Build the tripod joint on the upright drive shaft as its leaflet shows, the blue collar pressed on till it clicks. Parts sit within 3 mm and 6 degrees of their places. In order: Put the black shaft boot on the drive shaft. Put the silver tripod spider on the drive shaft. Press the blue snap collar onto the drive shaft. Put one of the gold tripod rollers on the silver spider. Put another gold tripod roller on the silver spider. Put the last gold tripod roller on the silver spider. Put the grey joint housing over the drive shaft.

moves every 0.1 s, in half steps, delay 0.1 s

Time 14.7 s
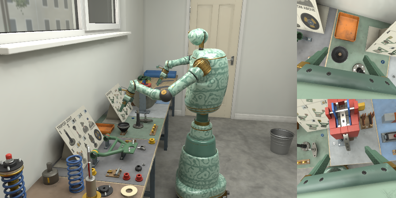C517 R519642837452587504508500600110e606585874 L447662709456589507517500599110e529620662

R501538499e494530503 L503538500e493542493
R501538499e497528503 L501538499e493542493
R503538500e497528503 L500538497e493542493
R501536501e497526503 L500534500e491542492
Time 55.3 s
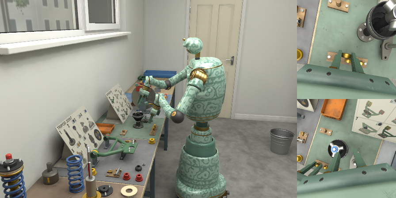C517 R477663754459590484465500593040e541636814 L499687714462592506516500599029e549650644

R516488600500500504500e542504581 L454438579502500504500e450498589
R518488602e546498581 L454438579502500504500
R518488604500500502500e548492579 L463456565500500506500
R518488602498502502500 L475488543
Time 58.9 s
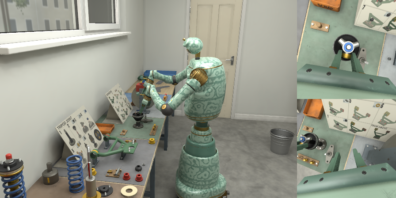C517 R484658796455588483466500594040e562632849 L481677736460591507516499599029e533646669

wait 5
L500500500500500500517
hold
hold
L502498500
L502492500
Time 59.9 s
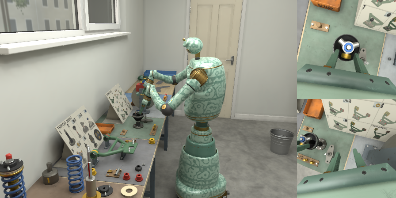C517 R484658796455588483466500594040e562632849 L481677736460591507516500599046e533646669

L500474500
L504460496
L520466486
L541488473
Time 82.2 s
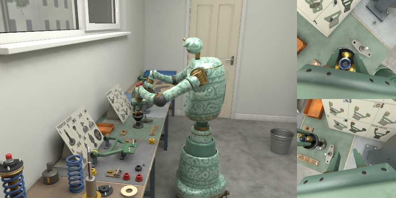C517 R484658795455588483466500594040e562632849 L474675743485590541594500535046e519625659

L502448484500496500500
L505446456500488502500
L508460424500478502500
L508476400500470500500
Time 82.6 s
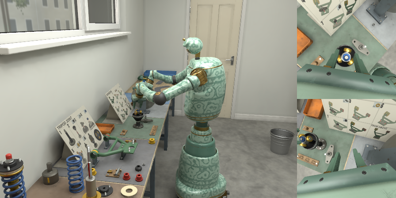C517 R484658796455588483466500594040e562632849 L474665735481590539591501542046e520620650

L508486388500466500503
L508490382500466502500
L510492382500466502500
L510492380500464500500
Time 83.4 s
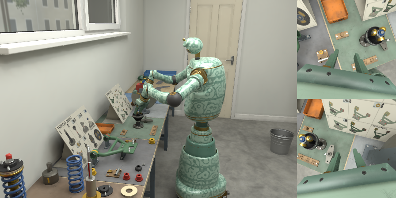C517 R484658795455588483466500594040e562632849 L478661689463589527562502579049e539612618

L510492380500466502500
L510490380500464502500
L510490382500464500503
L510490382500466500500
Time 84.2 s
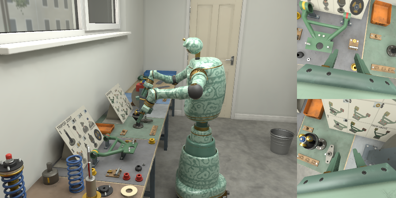C517 R484658795455588483466500594040e562632849 L483657640452588505516503599052e568594601

L513492378500464502500
L513490378500464502500
L512490380500464502503
L512490380500466502500e526482499
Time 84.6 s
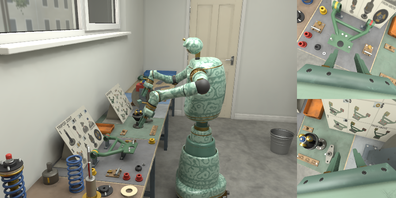C517 R484658795455588483466500594040e562632849 L486655611451587492487502599055e579584599

L514490380500466502500e524490498
L514490382500466502500
L514490380500464502500
L514490382498464502500
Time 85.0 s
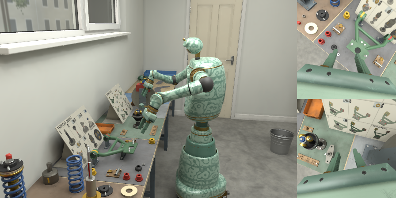C517 R484658795455588483466500594040e562632849 L488654590453586482466501594055e582583599

L514490380498466502500
L516490382500466502500
L514490390500468502500
L512492404500472500500
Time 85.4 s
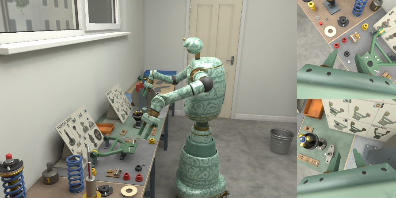C517 R484658795455588483466500594040e562632849 L491652565458586471444500583055e581583599

L509494430500478500500
L505496460498486500500
L502498482
hold
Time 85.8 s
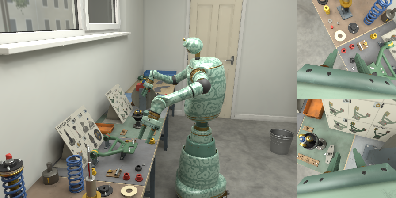C517 R484658795455588483466500594040e562632849 L493651552462586466433500575055e578585599

hold
hold
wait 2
L498498502
hold
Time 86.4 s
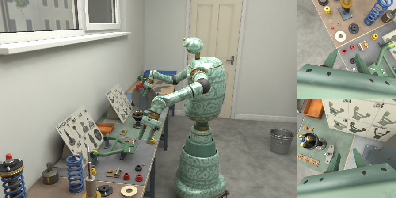C517 R484658795455588483466500594040e562632849 L493651552462586465433501575055e578585599

hold
hold
B500501498
B499506495
B497513490
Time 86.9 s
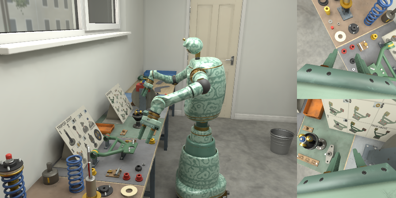C517 R484658796455588483466500594040e562632849 L492651552462586465433501575055e577586599

B495520486
B493526481
B492531476
B492536472
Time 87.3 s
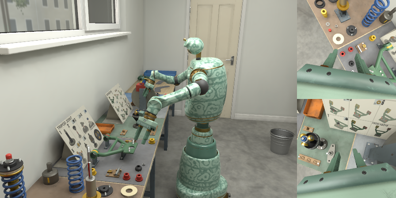C517 R488658792454588485470500596040e570632840 L485651548460586467437501578055e571586590

B491540470
B490543468
B489546466
B489547465
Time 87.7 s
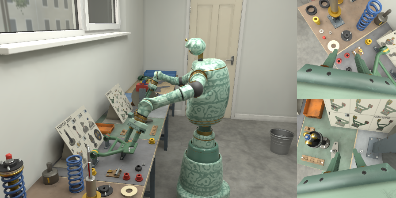C517 R494658787453588489478500597040e578632829 L472651544458586470443501582055e562586580

B490546466
B490545466
B490543468
B491539471
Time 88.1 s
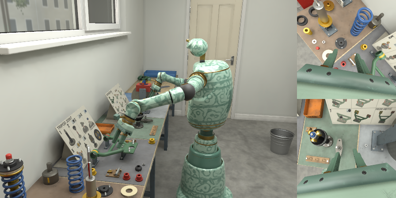C517 R501658778452588494488500599040e589632812 L455651539455586474452501588055e548586566

B492535474
B493530477
B494524481
B496517487
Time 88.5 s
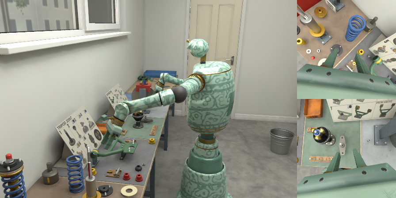C517 R507658770452588498496500600040e598632796 L440651536453586479459501591055e535586554

B497511492
B499505496
B500506496
B501513491
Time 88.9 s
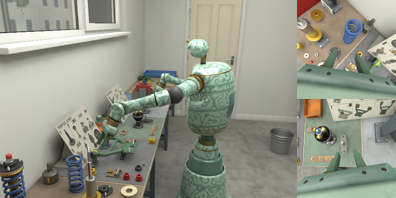C517 R508658769452588499498500600040e599632793 L436651536453586480462501592055e532586552

B502523484
B504532477
B505539473
B506545468
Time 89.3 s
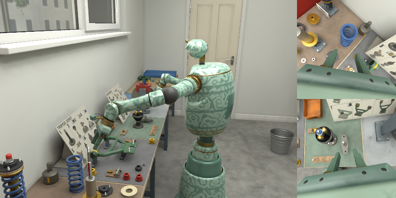C517 R508658765452588501503500600040e600632783 L424651536452586482466501594055e518586547

B506550465
B506553463
B506554462
B507554462
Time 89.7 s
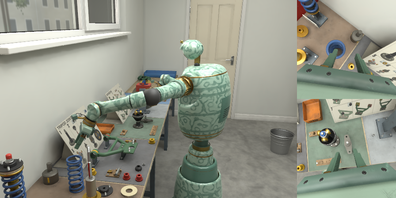C517 R506658758452588506512500599040e600632770 L403651538450586486475501597055e500586541

B507551464
B506547467
B505541471
B504535475
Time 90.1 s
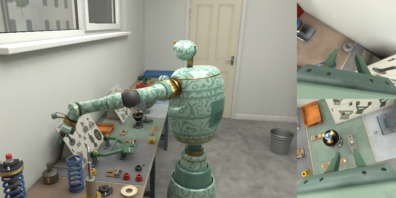C517 R503658750453588511524500597040e597632749 L375651543449586492486501599055e470586534

B503527481
B502518487
B501508494
hold
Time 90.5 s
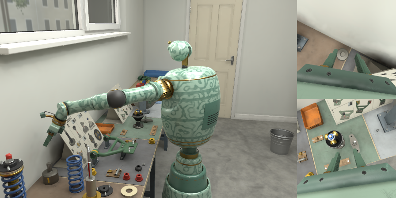C517 R502658746454588514529500596040e596632743 L363651546449586495491501600055e460586533

hold
hold
hold
hold
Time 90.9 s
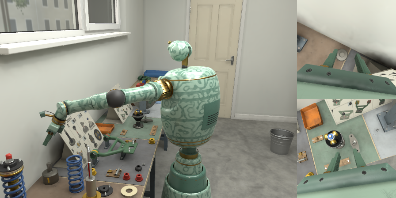C517 R502658747454588514529500596040e596632743 L363651546449586495491501600055e460586533

hold
R514500512500504500500 L503520498
R529500526500510500500 L504548495
R546500544500516500500 L504576492
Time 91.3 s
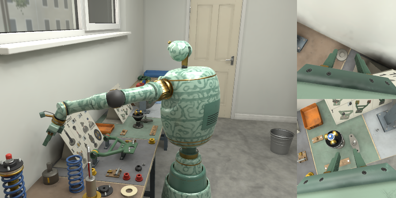C517 R503658748454588514530500596040e597632743 L364652546449586495491501600055e460586533

R556498554500518500500 L505590489500498500500
R563500561500520500500 L506590488
R564500562500522500500 L506576491
R556500554500520500500 L504548495
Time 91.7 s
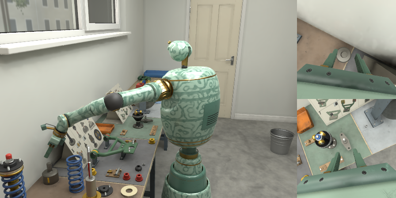C517 R515658760456588521543500590040e611628744 L364672544449586494490501600055e456592537

R541500540500514500500 L502524496
R526500526502508499500e518498497 L500510497
R514500512502504499500
R505500504500502500500 L501500502502500499500
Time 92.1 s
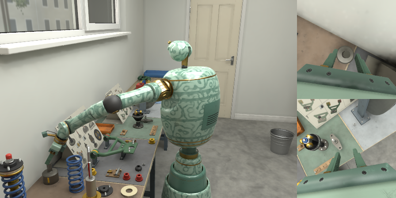C517 R523658767458588525551500586040e616626744 L365677543449586494490501600055e455594538

hold
L502498499
hold
hold
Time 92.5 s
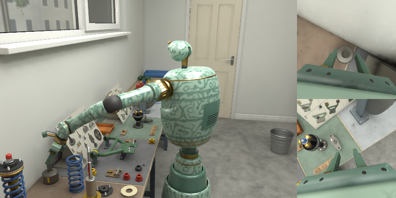C517 R523658768459588525552500586040e616626744 L365677543449586495490500600055e455594538

hold
hold
hold
L500498497
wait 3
L497520500
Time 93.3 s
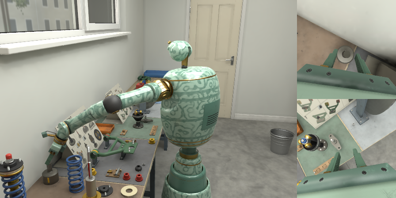C517 R523658768459588525552500586040e616626744 L365677543449586495490500600055e455594538

L493542500
L488556501
L488554501500500503500
L491540501
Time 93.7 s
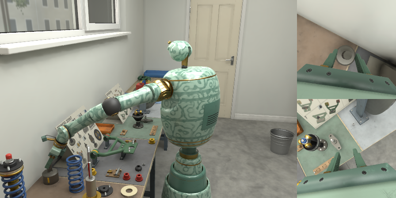C517 R523658768459588525552500586040e616626744 L363684543449586495490500600055e453599541

L494524499
hold
L500502500
hold
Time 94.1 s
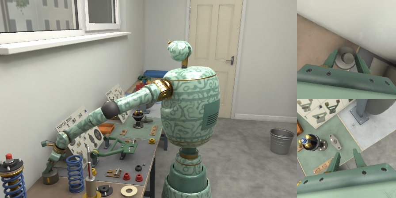C517 R523658768459588525552500586040e616626744 L362690543448585495490500600055e451604545

L500498500500500500460
L500498500500500500460
L500498500500500500470
hold
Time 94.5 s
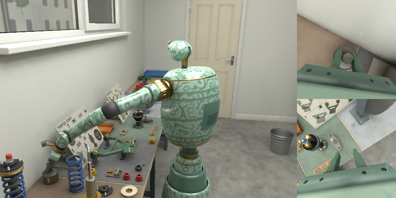C517 R523658768459588525552500586040e616626744 L362690544448585495491500600026e451604545

hold
hold
L502476499502510499500
L502450499502520499500
L501418502501530502500
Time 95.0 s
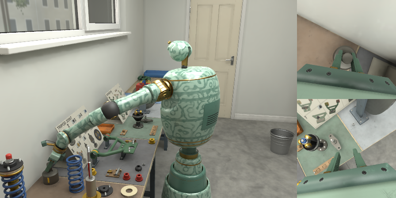C517 R523658768459588525552500586040e616626744 L362690544449586496493500600026e452604544

L510400503499534506500
L537392508501532504500
L564402511500524503500
L591426514500514503500
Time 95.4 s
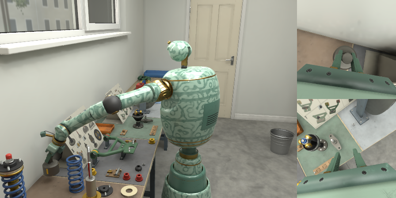C517 R523658768459588525552500586040e616626744 L365674545450586509516499599026e456592537

L604446519e558406464
L610456527
L607456539
L603460554500504500500e544430496
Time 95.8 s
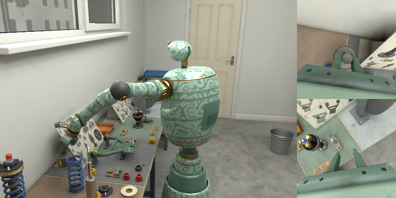C517 R523658767459588525552500586040e616626744 L385664549450586511522500598026e468572529

L596462569e549464482
L584464580502506503500
L577466587502506503500
L571470597503506500500
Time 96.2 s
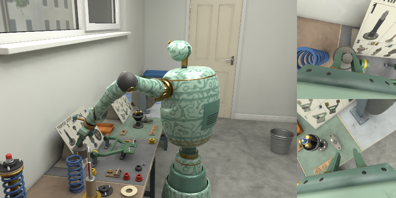C517 R523658767459588525552500586040e616626744 L406659564450586512525501597026e478563526

L565472601503508500500e504520492
L562474603501508502500e490530497
L553476605502508503500
L530482611504508502500
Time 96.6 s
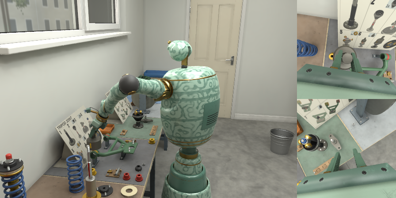C517 R523658768459588525552500586040e616626744 L418656582451586514528501596026e477566525

L504488615504508502500
L496492618501508502500
L502492616501508502500
L518486618503506500500
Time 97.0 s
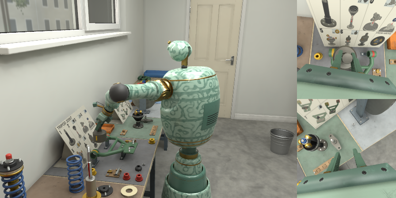C517 R523658768459588525552500586040e616626744 L420655605451586516533501594026e463580531

L528482615503506500500
L539480613503506500500
L545480608502506503500e451580596
L556478603502506503500e457568605
